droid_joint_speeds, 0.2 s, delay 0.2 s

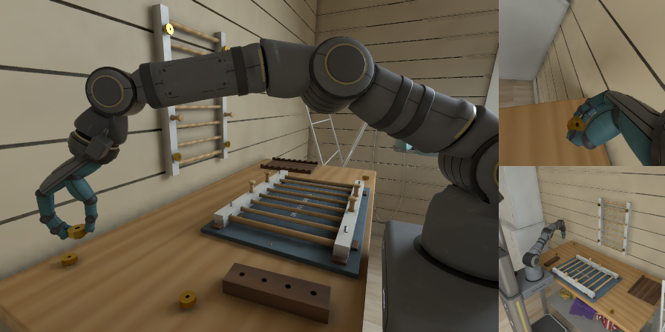R joints -16 56 23 47 -18 50 -3, 609 293 125, -11 -7 -99, 82 56 -13, 20, tips 14 21 104, 21 54 106, 6 54 105. Torso joints 558. Base. Camera 216 474 309, 45 -86 -24, -89 -46 0

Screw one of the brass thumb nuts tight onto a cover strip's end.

[0.01, -0.01, 0.01, 0.03, -0.02, -0.02, 0.01, 0.94, 0.000, 0.000, 0.000, 0.000, 0.000, 0.000, 0.000, 0.000, 0.000, -0.100, 0.000, 0.000, 0.00]
